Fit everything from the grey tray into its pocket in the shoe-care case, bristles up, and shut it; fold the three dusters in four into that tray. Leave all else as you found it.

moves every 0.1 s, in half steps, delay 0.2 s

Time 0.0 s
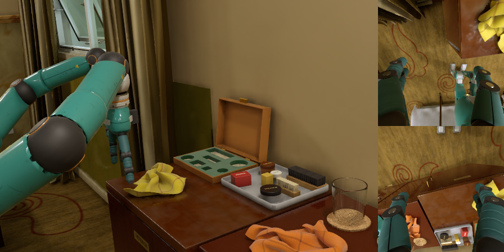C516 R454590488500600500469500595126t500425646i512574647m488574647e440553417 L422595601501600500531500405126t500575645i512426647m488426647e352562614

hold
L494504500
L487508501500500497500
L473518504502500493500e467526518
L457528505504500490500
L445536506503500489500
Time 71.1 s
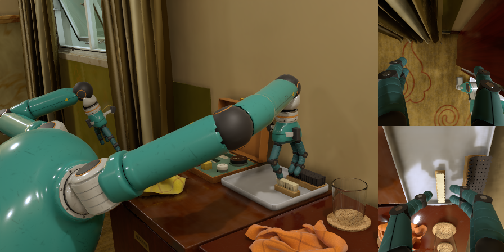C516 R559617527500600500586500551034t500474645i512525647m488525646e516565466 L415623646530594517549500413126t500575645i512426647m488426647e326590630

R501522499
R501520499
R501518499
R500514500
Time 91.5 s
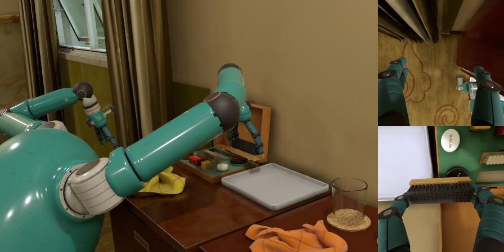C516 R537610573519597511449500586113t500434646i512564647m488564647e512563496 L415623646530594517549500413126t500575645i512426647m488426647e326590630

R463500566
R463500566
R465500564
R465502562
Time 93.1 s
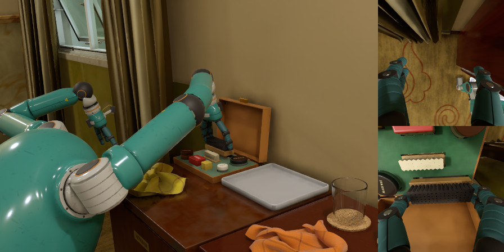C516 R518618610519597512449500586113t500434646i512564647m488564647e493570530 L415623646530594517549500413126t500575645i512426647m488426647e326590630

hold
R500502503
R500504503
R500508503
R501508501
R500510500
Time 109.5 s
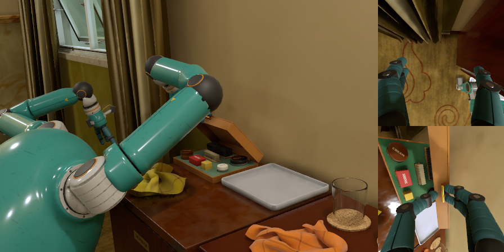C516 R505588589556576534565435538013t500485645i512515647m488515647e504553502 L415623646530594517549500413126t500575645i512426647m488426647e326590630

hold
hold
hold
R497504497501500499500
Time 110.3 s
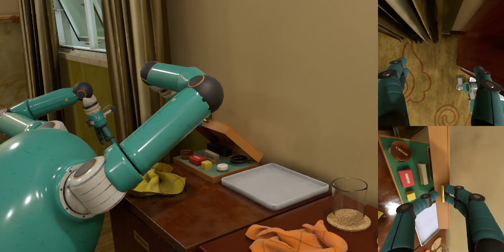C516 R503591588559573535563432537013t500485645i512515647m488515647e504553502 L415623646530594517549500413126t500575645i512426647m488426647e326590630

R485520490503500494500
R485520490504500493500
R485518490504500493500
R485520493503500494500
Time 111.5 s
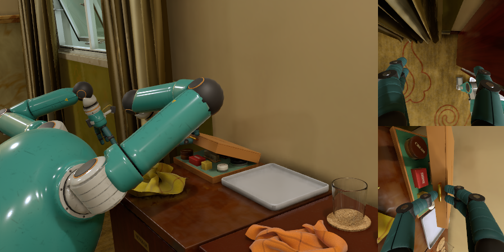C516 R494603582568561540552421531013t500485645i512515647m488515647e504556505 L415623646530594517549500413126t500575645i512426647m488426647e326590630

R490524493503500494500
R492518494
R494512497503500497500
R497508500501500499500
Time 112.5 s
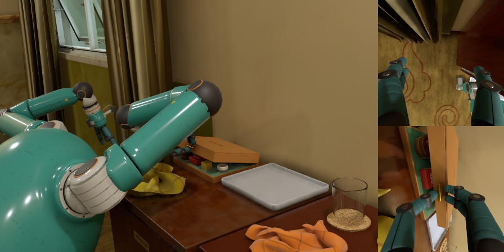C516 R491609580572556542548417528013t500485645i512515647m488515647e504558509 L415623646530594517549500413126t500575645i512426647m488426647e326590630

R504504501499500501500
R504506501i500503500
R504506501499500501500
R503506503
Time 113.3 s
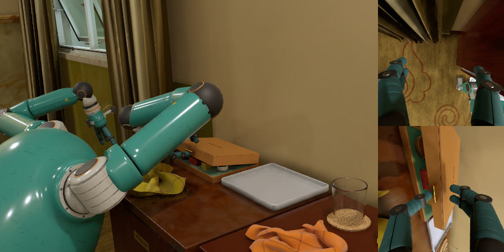C516 R492610581571557542549418529034t500474645i512525647m488525647e505559509 L415623646530594517549500413126t500575645i512426647m488426647e326590630

R500516500497500506500
R500514500496500504500
R500514500496500504500e500500500
R501514501497500506500
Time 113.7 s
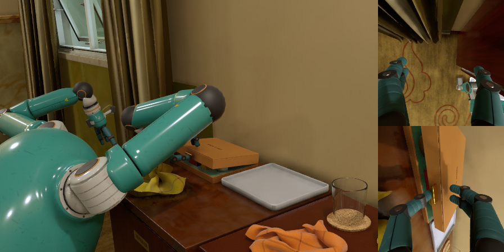C516 R492614581568561540552421531035t500474645i512525647m488525647e506561508 L415623646530594517549500413126t500575645i512426647m488426647e326590630

R501512501499500504500
R500512500497500506500
R500512500
R500510500
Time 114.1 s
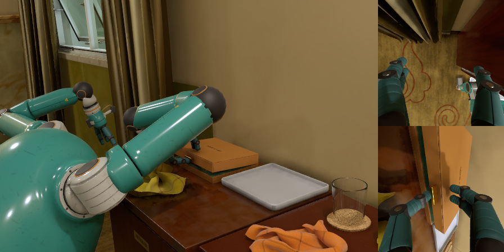C516 R492617581566564539555423533035t500473645i512525647m488525647e506562509 L415623646530594517549500413126t500575645i512426647m488426647e326590630

R500508500499500501500
R500506500
R500504500500500503500
R500504500
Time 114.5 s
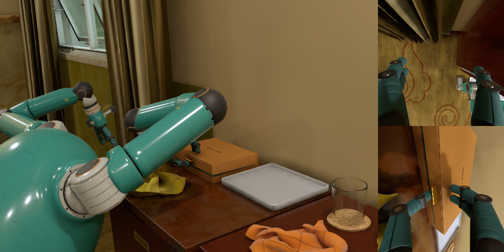C516 R492619581565566538557425534035t500473645i512525647m488525647e507563509 L415623646530594517549500413126t500575645i512426647m488426647e326590630

hold
hold
hold
hold
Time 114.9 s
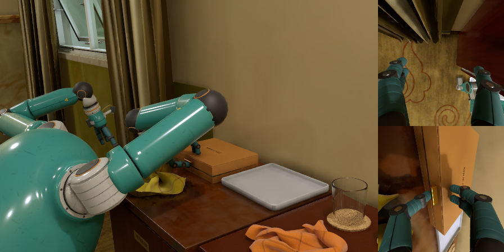C516 R492620581564567538558426534035t500473645i512525647m488525647e507564509 L415623646530594517549500413126t500575645i512426647m488426647e326590630

R500502500
R500504500
hold
R500502500
R500504500
hold
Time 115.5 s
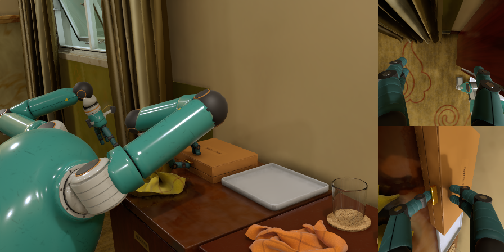C516 R492620581564567538558426534035t500473645i512525647m488525647e507564509 L415623646530594517549500413126t500575645i512426647m488426647e326590630

R500504500
hold
R500504500
hold
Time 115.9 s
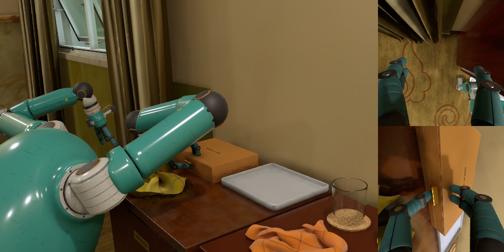C516 R492621581564567538558426534034t500474645i512525647m488525647e507564509 L415623646530594517549500413126t500575645i512426647m488426647e326590630

R500504500
hold
hold
R500500500
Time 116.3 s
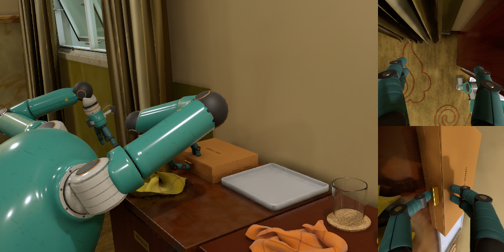C516 R492622581564567538557425534035t500474645i512525647m488525647e507565509 L415623646530594517549500413126t500575645i512426647m488426647e326590630

Rm500499500
Ri500499499
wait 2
Ri500498500
R500500500m500498500
R499498499
R494496497
R490494496
R487492493i500499500m500500499
R487492493499500501500i500501500m500501500
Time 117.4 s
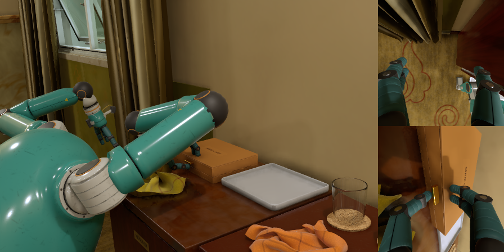C516 R492621581564567538558426534034t500474645i512525647m488525647e507564509 L415623646530594517549500413126t500575645i512426647m488426647e326590630

R489488491496500504500
R487480490491496506500
R486472488487494510500
R488468487486494514500
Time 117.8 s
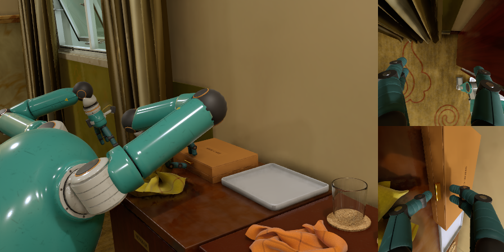C516 R489620580564568537558426535034t500474645i512524647m488525646e506563509 L415623646530594517549500413126t500575645i512426647m488426647e326590630

R489470488486494514500
R492478491488494511500
R494486494493496507500
hold
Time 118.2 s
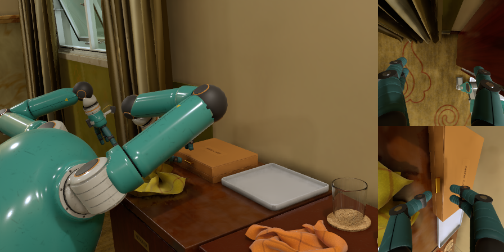C516 R486613577556576533562436545034t500474645i512525647m488525647e507560506 L415623646530594517549500413126t500575645i512426647m488426647e326590630

hold
hold
R500498500 L500498500e497490497
R500488500e501502504 L500490500e492460489
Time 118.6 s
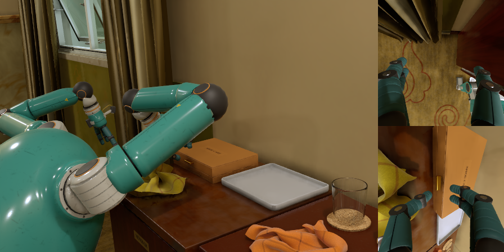C516 R485612576553579531563439548034t500474645i512525647m488525647e507559504 L415623646530594517549500413126t500575645i512426647m488426647e326590630

R499476501e504504507 L500476500e488430481
R500466500e504498507 L500466500e488414479
R500456500500500497500e501488504 L500456500501500499500e490414479
R500450500e500484503 L500450500e493420481
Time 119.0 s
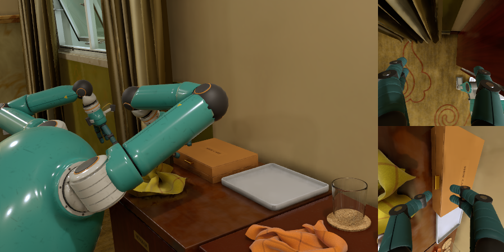C516 R485609576553579531563439548034t500474645i512525647m488525647e507559505 L415621646530594517550500413126t500575645i512426647m488426647e325582628

R500456500e500482503 L500454500e496432487
R500460500e500478500 L500460500e497438491
R500458500e499474499 L500458500e499436490
R500458500e499474499 L500458500e499440490
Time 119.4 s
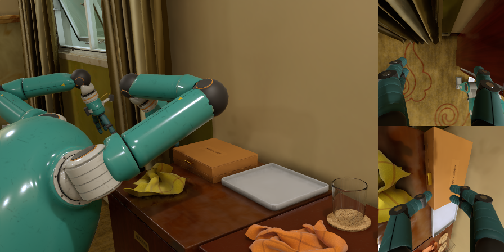C516 R485599576554578531563438548034t500474645i512525647m488525647e507556506 L415611645530594517550500413126t500575645i512426647m488426647e324565625

R500462500e497476500 L500462500e499448493
R500464500e497476500 L500464500e497450494
R500464500e499474499 L500464500e497448494
R500464500e499472499 L500462500e497446494
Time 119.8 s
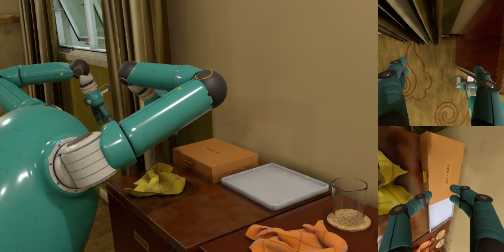C516 R485590576554579531563438548034t500474645i512525647m488525647e507550505 L415602646530594517550500413126t500575645i512426647m488426647e324553623

R500458500e496470499 L500458500e499444493
R500458500e496470499 L500460500e499446493
R500464500e496474499 L500464500e499450496
R500464500e496474499 L500464500e497450497
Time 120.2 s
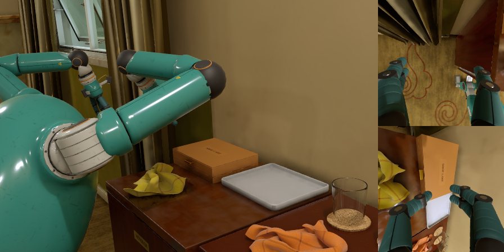C516 R485581576554579531563438548034t500474645i512525647m488525647e506544505 L415593645530594517550500413126t500575645i512426647m488426647e324541622

R500462500e494472497 L500462500e499446496
R500462500e494472497 L500462500e499446496
R500466500e494476497 L500464500e500446497
R500468500e494480497 L500468500e500444497
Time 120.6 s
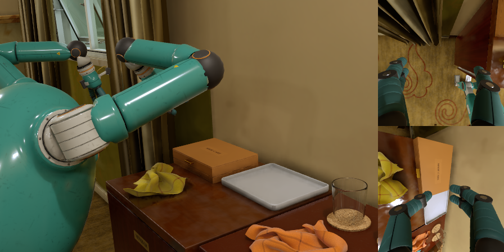C516 R485573576554578531563438548034t500474645i512525647m488525647e505538505 L415585646530594517550500413126t500575645i512426647m488426647e324530621

R500476500e493484496 L500476500e501444501
R501488501e496498496 L501488501e504452501
R501500501500500503500e500510500 L501498501499500501500e507470499
R501508501e501516504
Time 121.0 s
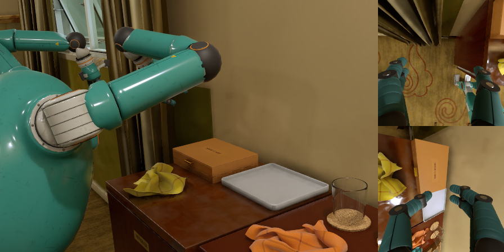C516 R485566576554579531563438548034t500474645i512525647m488525647e504534504 L415578645530594517549500413126t500575645i512426647m488426647e324518621

hold
hold
hold
B498499500
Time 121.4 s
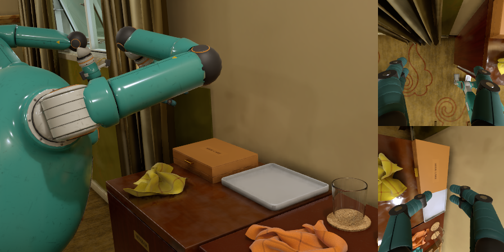C516 R486567576552579531564439548035t500474645i512525647m488525647e504536504 L415579646529594516549500413126t500575645i512426647m488426647e325514621

B490495501
B476489502
B462482504
B454478505
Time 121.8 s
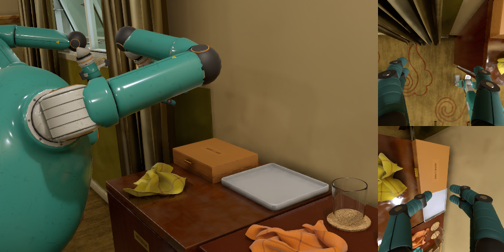C516 R485567575552579531564440548035t500474645i512525647m488525647e503536503 L414579645529594516550500413126t500575645i512426647m488426647e324514619

B451476505
B454478504
B462482504
B475488503
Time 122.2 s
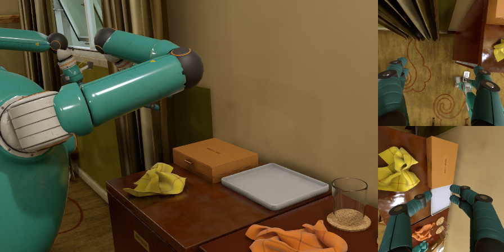C516 R474567561552579532563439548035t500474645i512525647m488525647e492536488 L402578630529594517551500414126t500575645i512426647m488426647e311514602

B489495501
hold
hold
hold
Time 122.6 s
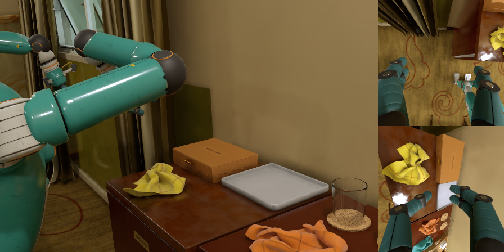C516 R463566548552579532562439549035t500474645i512525647m488525647e484536478 L391578616529594518551500414126t500575645i512426647m488426647e303514590

hold
hold
hold
hold
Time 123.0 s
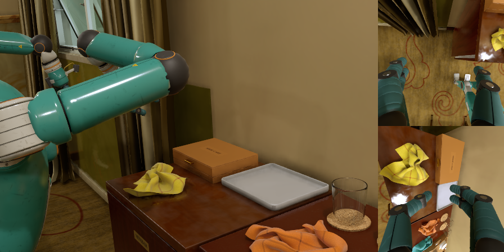C516 R465567550552579532563439549035t500474645i512525647m488525647e485536478 L392578618529594517551500414126t500575645i512426647m488426647e303514591

hold
hold
R500502497499496499500t500495500i500505500m500505500 L501500499t500492500i500509500m500509500
R501504496496490499500e503484486 L504502496499498501500t500488500i500512500m500512500
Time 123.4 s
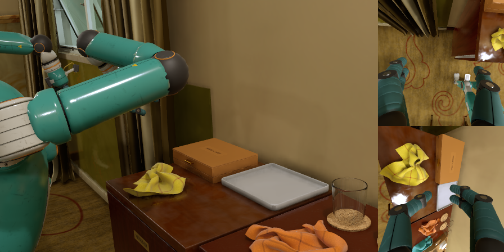C516 R464567550552579532562439549035t500474645i512525647m488525647e484536478 L392578618529594517551500414126t500575645i512426647m488426647e303514591

R502508493492482497500m500505500e506472475 L510504493497494500500t500489500i500511500m500511500
R502510490489476497500i500502500e508472470 L513506490496490501500t500491500i500511500m500511500
R503514489486470497500m500501500e509476466 L517508486496488501500t500493500i500511500m500511500
R504512487486468497500e510488468 L522508482493486501500t500494500i500511500m500511500
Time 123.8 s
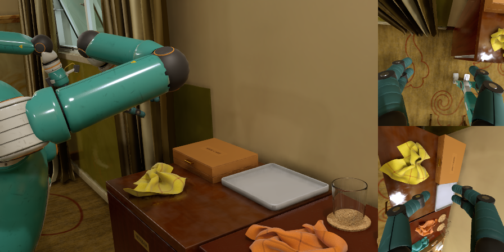C516 R465567549551579533559440553042t500470645i512529647m488529647e485533475 L393579617529594517552499415113t500566646i512436647m488436647e304514592

R503512486486468497500e510496470 L526508481492484500500t500494500i500511500m500511500
R503516486485468495500 L527512479491482503500t500494500i500511500m500511500
R503512486485468495500 L527512479491482503500t500493500i500511500m500511500
R503514486485468495500 L526514478491482503500t500492500i500511500m500511500
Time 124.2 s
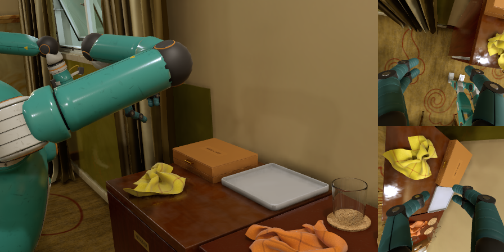C516 R465571546545582536541445573045t500469645i512530647m488530647e487530469 L398581613526595515562495421089t500556646i512450647m488450647e308516597

R503514489486466497500 L526512478492482500500t500491500i500512500m500512500
R503512489486466497500 L527510479492482500500t500491500i500512500m500512500
R503512486486468497500 L527512479491482503500t500491500i500512500m500512500
R503514486486468494500 L529512478491482503500t500491500i500512500m500512500
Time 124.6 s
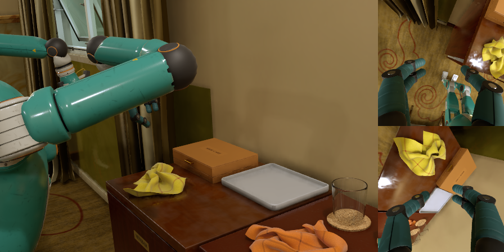C516 R466574543539584537520453586045t500469645i512530647m488530647e489531464 L403583609523597512572492431067t500547646i512463647m488463647e315520604

R503514489486468494500 L529512478491482503500t500489500i500506500m500506500
R503514489485468495500 L526512478493482501500t500488500i500505500m500505500
R504514487485468495500 L526512478493484501500t500487500
R503512486486468497500 L527510479490484501500t500496499i500505499m500505499
